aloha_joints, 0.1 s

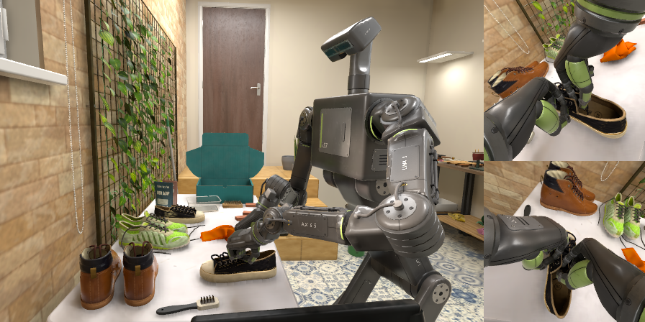R joints 8 9 -48 116 -13 -91 78, 370 0 68, 1 33 -94, 91 -40 -13, 4, tips 15 33 124, 16 60 125, 6 44 74, -10 40 66, -22 39 59. L joints 44 42 -81 107 43 -31 28, 395 22 59, -5 -28 -96, -68 72 -17, 0, tips 17 -40 106, 19 -52 108, 7 -45 63, -10 -43 56, -22 -42 51. Torso joints 452. Base. Camera 643 811 467, -29 -95 -13, -96 29 2
[0.773, 0.725, -1.413, 1.869, 0.748, -0.549, 0.494, 0.00, 0.017, -0.040, 0.106, 0.019, -0.052, 0.108, 0.007, -0.045, 0.063, -0.010, -0.043, 0.056, -0.022, -0.042, 0.051, 0.134, 0.150, -0.836, 2.024, -0.223, -1.591, 1.358, 0.04, 0.015, 0.033, 0.124, 0.016, 0.060, 0.125, 0.006, 0.044, 0.074, -0.010, 0.040, 0.066, -0.022, 0.039, 0.059, 0.452, 0.000, 0.000, 0.000]

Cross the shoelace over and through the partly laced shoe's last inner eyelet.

[0.772, 0.725, -1.413, 1.869, 0.747, -0.548, 0.494, 0.00, 0.018, -0.050, 0.101, 0.021, -0.043, 0.103, 0.007, -0.045, 0.063, -0.011, -0.043, 0.055, -0.022, -0.042, 0.051, 0.148, 0.153, -0.828, 2.004, -0.207, -1.577, 1.357, 0.05, 0.015, 0.033, 0.124, 0.016, 0.062, 0.126, 0.006, 0.044, 0.074, -0.010, 0.040, 0.066, -0.021, 0.039, 0.059, 0.452, 0.000, 0.000, 0.000]
